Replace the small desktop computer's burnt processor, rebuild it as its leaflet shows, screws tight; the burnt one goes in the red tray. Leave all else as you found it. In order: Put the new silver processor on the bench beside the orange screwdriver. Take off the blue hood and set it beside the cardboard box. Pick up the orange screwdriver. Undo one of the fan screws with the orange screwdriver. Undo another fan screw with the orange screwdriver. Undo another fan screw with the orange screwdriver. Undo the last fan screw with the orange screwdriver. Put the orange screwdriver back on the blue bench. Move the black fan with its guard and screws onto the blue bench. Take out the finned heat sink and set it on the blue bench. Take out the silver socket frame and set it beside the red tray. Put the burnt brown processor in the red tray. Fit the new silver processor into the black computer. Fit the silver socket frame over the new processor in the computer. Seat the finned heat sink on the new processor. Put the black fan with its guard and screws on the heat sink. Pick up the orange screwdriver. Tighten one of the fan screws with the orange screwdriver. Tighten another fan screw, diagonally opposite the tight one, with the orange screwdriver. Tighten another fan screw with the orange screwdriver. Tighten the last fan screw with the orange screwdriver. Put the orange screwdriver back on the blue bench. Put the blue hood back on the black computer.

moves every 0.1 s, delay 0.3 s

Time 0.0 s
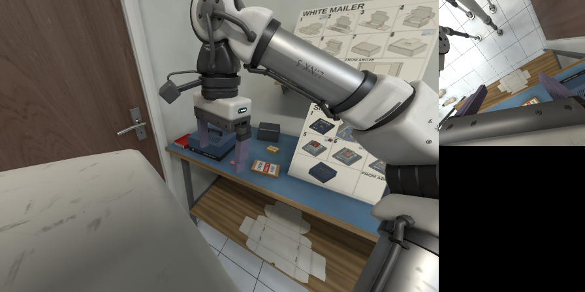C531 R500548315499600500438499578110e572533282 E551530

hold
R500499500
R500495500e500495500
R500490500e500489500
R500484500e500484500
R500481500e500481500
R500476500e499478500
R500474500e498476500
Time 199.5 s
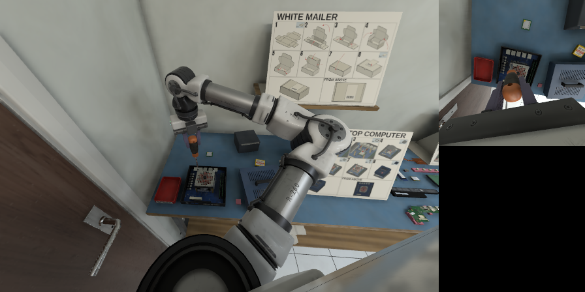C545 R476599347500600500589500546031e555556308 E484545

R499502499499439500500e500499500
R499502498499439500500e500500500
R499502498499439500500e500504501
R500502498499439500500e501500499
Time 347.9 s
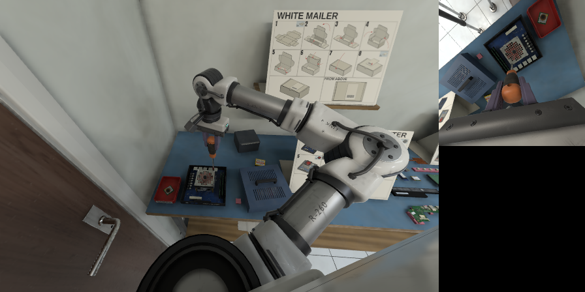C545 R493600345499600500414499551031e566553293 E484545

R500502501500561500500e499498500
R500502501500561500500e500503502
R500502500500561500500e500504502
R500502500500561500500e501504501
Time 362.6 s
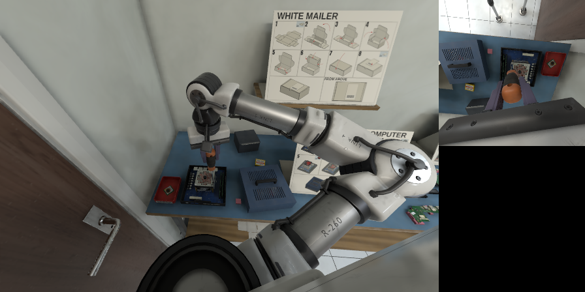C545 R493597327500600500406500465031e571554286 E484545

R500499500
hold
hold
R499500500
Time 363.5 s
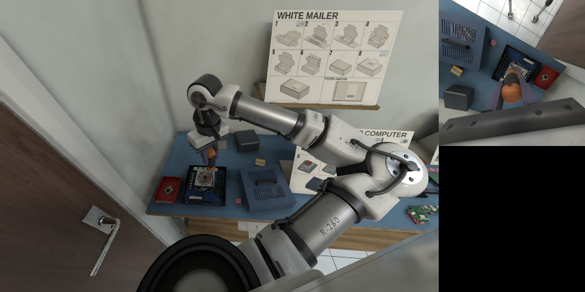C545 R493597327500600500420500440031e571557287 E484545

hold
hold
hold
R500502500501523500500
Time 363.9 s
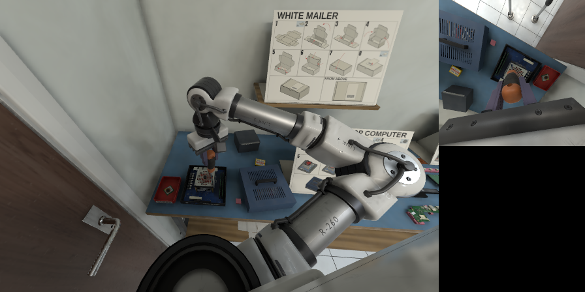C545 R493599327500600500420500440031e571558287 E484545

R499503500501546500500
R499503500501557500500e497471487
R499503500500558499500
R499503501500558500500e497487495
R499503501501558500500e499502502
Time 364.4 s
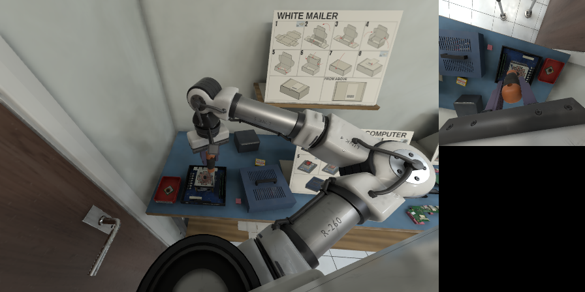C545 R492599327500600500405500468031e571554286 E484545

R499503501500558500500e499500502
R499502501500558500500e499500502
R499502501501558500500e499499500
R500502501501557500500e500502501
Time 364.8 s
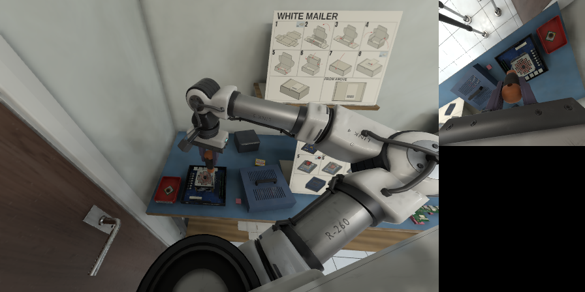C545 R492599327500600500412500548031e570547283 E484545

R500502501501558500500e501502501
R500502501501558500500e500499500
R500502501500558500500e500501501
R501502501500558500500e500500500
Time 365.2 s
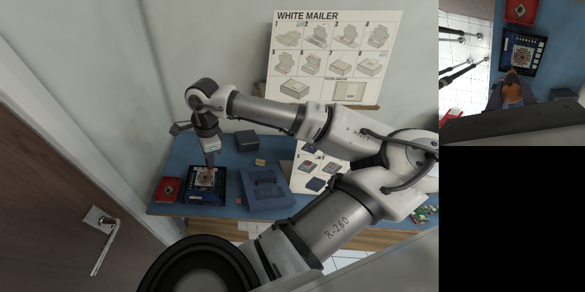C545 R492599328500600500476500597031e570547283 E484545

R501502501501558500500e501501500
R501502501501558500500e501503501
R501502500501558500500e501500499
R501502500501558500500e501502499
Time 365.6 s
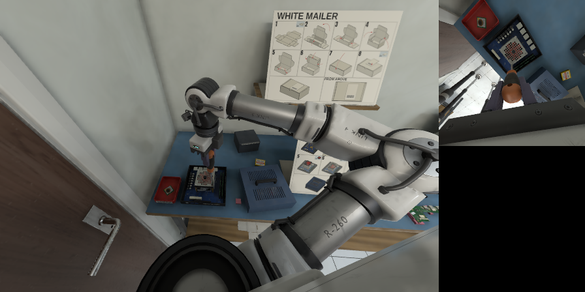C545 R492599328500600500555500583031e569547284 E484545

R501502500501558500500e501500498
R501502500501557500500e501501499
R501502500501558501500e502503499
R501502500501558500500e501499498
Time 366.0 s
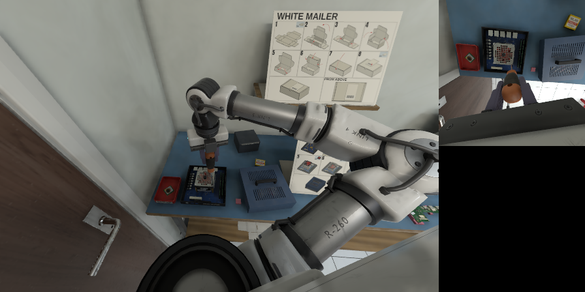C545 R492600328500600500599500515031e570547283 E484545

R501502500501558500500e500498498
R501502499501558500500e500495496
R500502499501558500500e501496496
R500502499501554500500e500496497
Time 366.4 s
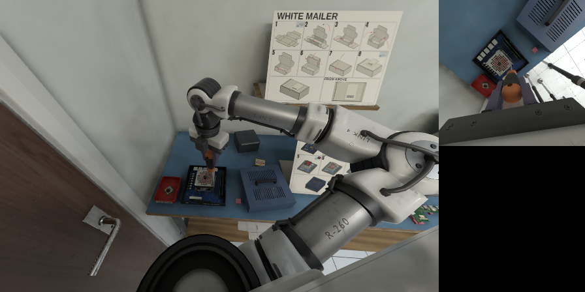C545 R493600328500600500578500437031e570547283 E484545

R500502500501535500500
hold
hold
hold
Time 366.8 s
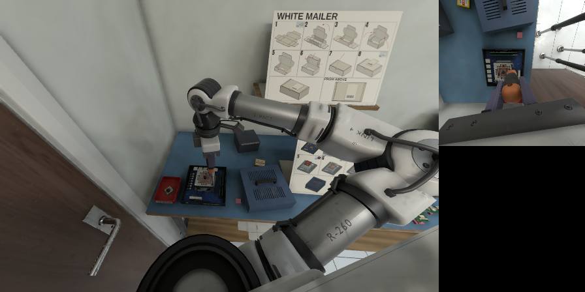C545 R493600327500600500508500400031e570545282 E484545

R500499500
R500495500500496500500
R500494500500476500500
R500497501500454500500
R500500502500443500500e504532516
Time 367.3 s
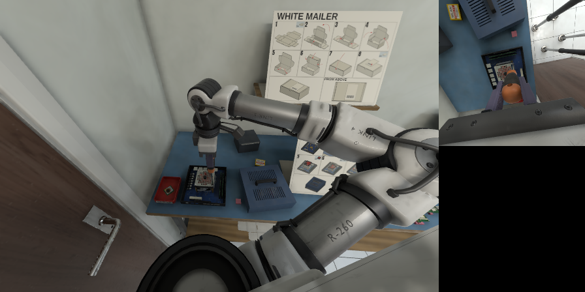C545 R493600327500600500496500400031e570545281 E484545

R500500502499441499500e502526515
R499500501499440499500e500512508
R499499500499440500500e499501502
R499500500500440500500e500502501
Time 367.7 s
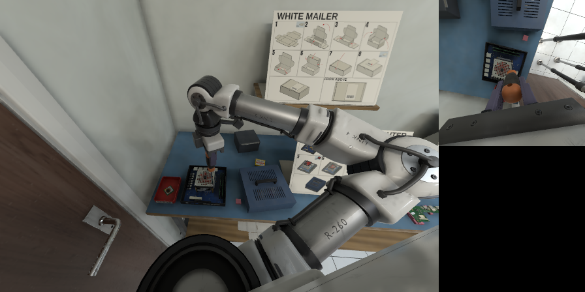C545 R493598328500600500549500413031e571552285 E484545

R499500501500440500500e499498500
R499500501499440500500e499501502
R499499500499441500500e499499501
R498500499500441500500e500501501
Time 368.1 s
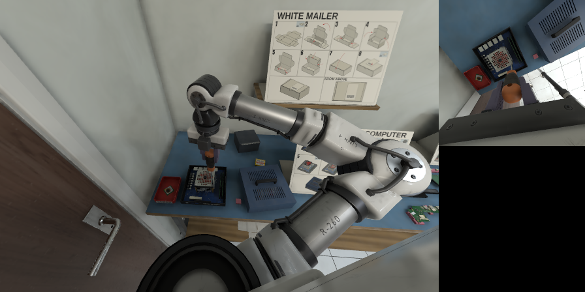C545 R493598328500600500598500480031e571556287 E484545

R499500499500440500500e500502501
R499500499499440500500e499498500
R499500499499440500500e499498500
R500500499499440500500e500498499
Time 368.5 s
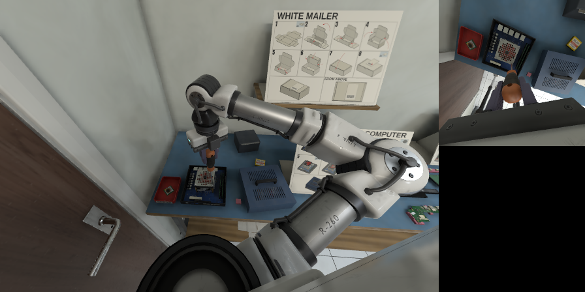C545 R492598328500600500579500561031e570555288 E484545

R500500498500440500500e500498498
R500500498500440500500e500502500
R500499498499440500500e500500500
R501500499499440499500e500502501
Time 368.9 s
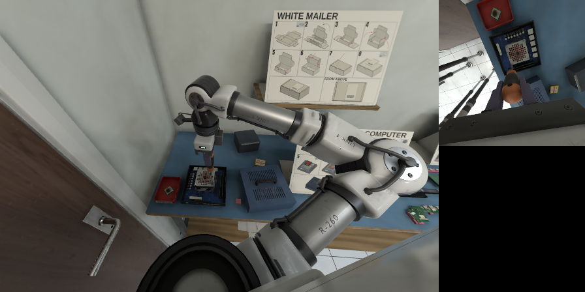C545 R492598328500600500504500600031e570555288 E484545

R501500499499440499500e501499499
R501500499499440500500e500496497
R501500500499444500500e501500499
R501503500500464500500
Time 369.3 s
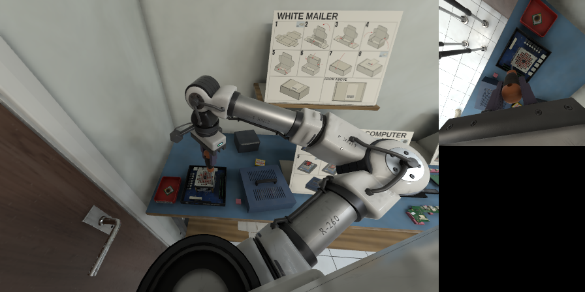C545 R492598327500600500427500568031e571555287 E484545

R500507500500490500500
R500506500500522500500
R499502500500546500500
R499502500500558500500e496479492
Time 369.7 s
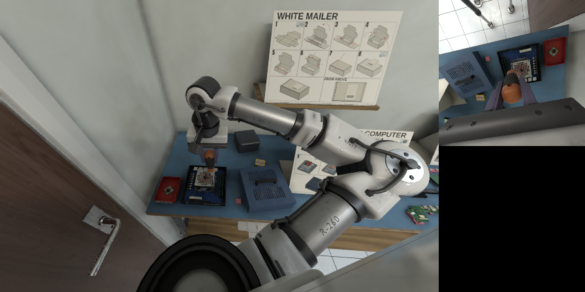C545 R492599327500600500400500501031e571556287 E484545

R499502501500560500500
R499502501500560500500e497486495
R499502501500561500500e498494499
R499502501500561500500e499500502
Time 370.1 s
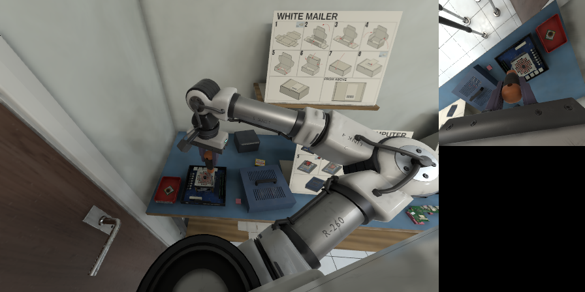C545 R492600327500600500414500551031e570551285 E484545

R500502501500561500500e500502502
R500502501500561500500e500498499
R501502501500561500500e500500500
R501502501501560500500e501503501
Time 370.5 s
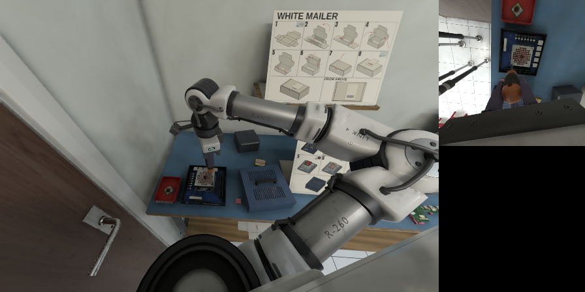C545 R492600328500600500483500598031e570547283 E484545

R501502501501560500500e501502500
R501502500501561500500e501502500
R501502500501561500500e500497497
R501502500500561500500e501500499
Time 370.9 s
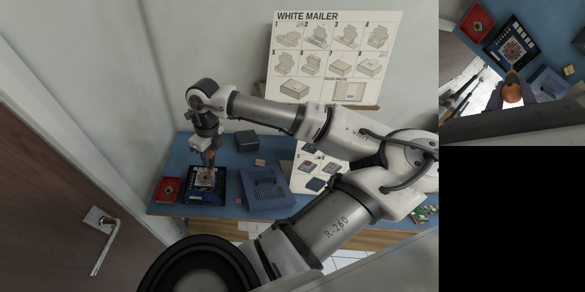C545 R492600328500600500564500577031e570547284 E484545

R502502500500561500500e502504500
R501502499501560500500e501500498
R501502499501560500500e501501499
R501502499501561500500e500497498
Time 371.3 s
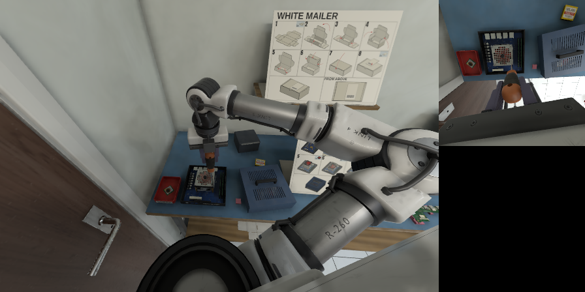C545 R492600328500600500600500501031e570546283 E484545

R501502499500561500500e501500499
R500502499500561500500
R500502499500557500500e497488494
R500502499500537500500
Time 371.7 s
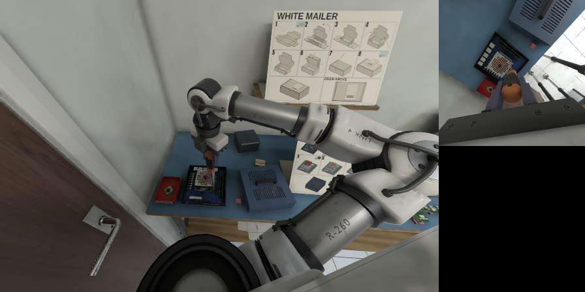C545 R493600328500600500566500425031e570547282 E484545

hold
R500502500500503500500
hold
hold
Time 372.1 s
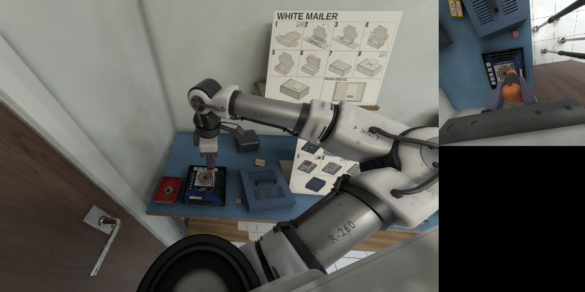C545 R493600327500600500498500400031e569543280 E484545

R500498500
R500495500500496499500
R500495501500476499500e502513509
R499497501499454500500
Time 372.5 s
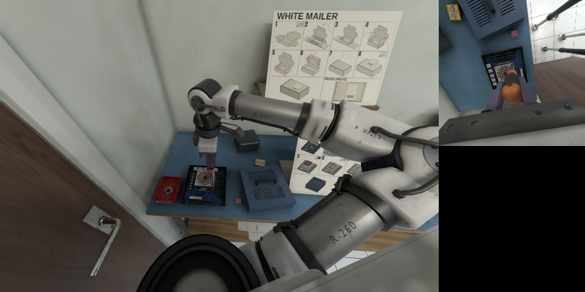C545 R493600327500600500496500400031e569543280 E484545

R499500502499442500500
R500500502499440500500
R500500501500440500500e500517509
R499500501500441500500e500511506
